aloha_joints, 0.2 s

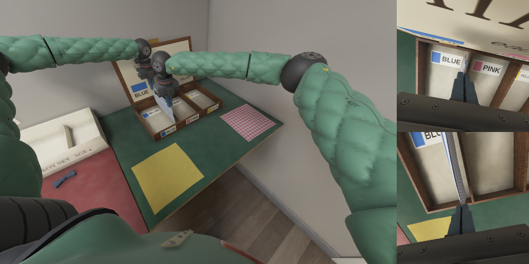R joints 92 -1 -94 86 -88 86 -144, 687 306 988, 0 0 -100, 77 -63 0, 2. L joints 105 59 -113 93 97 -79 82, 822 467 987, 0 -1 -100, 77 -64 1, 2. Torso joints 680. Base. Head 13 48. Camera 142 25 1437, 65 15 -75, 23 -97 0
[1.828, 1.030, -1.975, 1.622, 1.687, -1.371, 1.437, 0.02, 1.597, -0.021, -1.649, 1.494, -1.544, 1.493, -2.513, 0.02, 0.680, 0.000, 0.000, 0.000, 0.232, 0.831]

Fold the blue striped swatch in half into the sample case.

[1.794, 1.046, -1.987, 1.634, 1.662, -1.327, 1.439, 0.00, 1.566, -0.030, -1.676, 1.495, -1.572, 1.458, -2.493, 0.01, 0.680, 0.000, 0.000, 0.000, 0.231, 0.831]
